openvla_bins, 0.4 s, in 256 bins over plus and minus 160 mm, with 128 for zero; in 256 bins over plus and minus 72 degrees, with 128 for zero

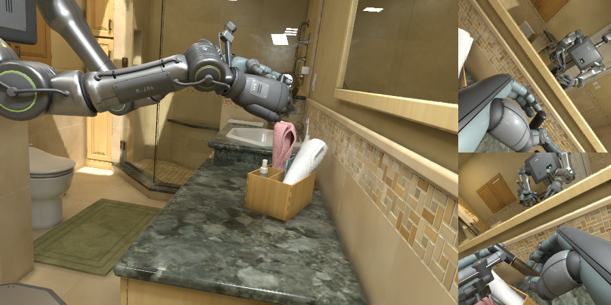R 113 -110 803, 23 25 94, 94 17 -28, 12, tips 19 40 148, 28 70 149, 7 70 149, -12 51 66, -26 50 60. L 127 -182 828, 42 44 -80, -80 -24 -55, 30, tips 18 -32 148, 28 -80 149, 7 -80 149, -12 -48 76, -25 -47 69. Camera 453, 10 -97 -23

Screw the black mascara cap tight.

128 128 128 128 128 128 0 128 128 128 128 128 128 128 128 128 128 128 128 128 128 128 129 125 127 162 123 159 66 128 128 128 128 128 128 128 128 128 128 128 128 128 128 128
